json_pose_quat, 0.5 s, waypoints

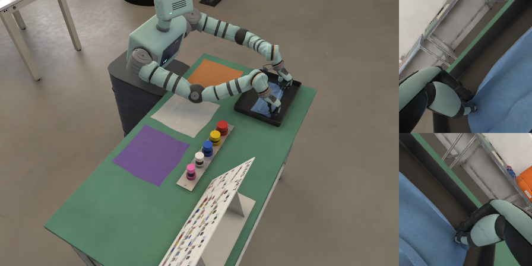R 753 -43 18, 0 0 -100, 100 2 0, 0, tips 13 33 105, 18 43 106, 4 42 106. L 736 154 17, 0 0 -100, -100 -2 0, 0, tips 11 -30 104, 18 -41 105, 4 -43 105. Base. Camera 982 -1135 1103, -33 56 -76, 87 50 0
{"right": {"position": [0.753, -0.043, 0.018], "rotation": [0.001, 0.701, 0.713, 0.001], "gripper": 0.000, "thumb": [0.013, 0.033, 0.105], "index": [0.018, 0.043, 0.106], "middle": [0.004, 0.042, 0.106]}, "left": {"position": [0.736, 0.154, 0.017], "rotation": [0.001, 0.713, -0.701, 0.001], "gripper": 0.000, "thumb": [0.011, -0.030, 0.104], "index": [0.018, -0.041, 0.105], "middle": [0.004, -0.043, 0.105]}, "base": [0.000, 0.000, 0.000]}

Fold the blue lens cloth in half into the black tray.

{"right": {"position": [0.750, -0.043, 0.025], "rotation": [0.008, 0.701, 0.713, 0.007], "thumb": [0.013, 0.046, 0.101], "index": [0.017, 0.034, 0.102], "middle": [0.004, 0.036, 0.103]}, "left": {"position": [0.737, 0.155, 0.024], "rotation": [-0.005, 0.713, -0.701, 0.007], "thumb": [0.014, -0.041, 0.101], "index": [0.017, -0.035, 0.103], "middle": [0.003, -0.039, 0.104]}}
